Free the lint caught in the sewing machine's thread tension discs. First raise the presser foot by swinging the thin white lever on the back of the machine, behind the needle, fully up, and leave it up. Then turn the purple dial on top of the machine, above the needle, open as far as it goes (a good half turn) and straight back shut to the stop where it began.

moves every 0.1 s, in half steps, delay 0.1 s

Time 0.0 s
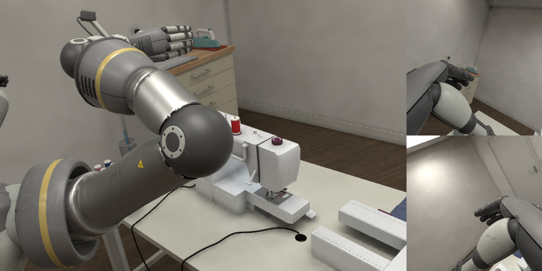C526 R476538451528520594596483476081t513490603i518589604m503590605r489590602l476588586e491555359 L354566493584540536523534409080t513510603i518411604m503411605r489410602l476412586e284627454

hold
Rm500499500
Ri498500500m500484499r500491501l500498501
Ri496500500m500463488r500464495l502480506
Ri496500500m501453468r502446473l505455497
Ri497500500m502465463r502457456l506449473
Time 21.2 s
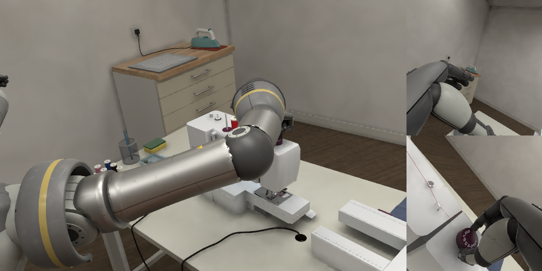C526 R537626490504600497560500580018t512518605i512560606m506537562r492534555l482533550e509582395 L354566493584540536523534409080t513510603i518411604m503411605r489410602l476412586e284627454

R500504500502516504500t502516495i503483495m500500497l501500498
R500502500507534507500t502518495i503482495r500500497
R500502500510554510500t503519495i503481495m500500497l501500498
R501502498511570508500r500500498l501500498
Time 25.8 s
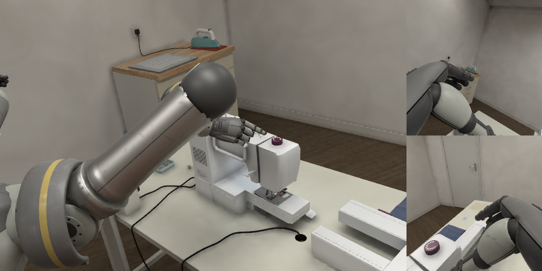C526 R516610472556565552578480440054t512494605i513584605m506536562r492534555l482533550e496552398 L354566493584540536523534409080t513510603i518411604m503411605r489410602l476412586e284627454

hold
hold
hold
hold
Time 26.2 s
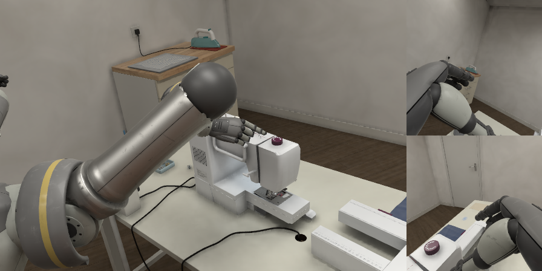C526 R516610472556565552578480440054t512494605i513584605m506536562r492534555l482533550e496552398 L354566493584540536523534409080t513510603i518411604m503411605r489410602l476412586e284627454

done
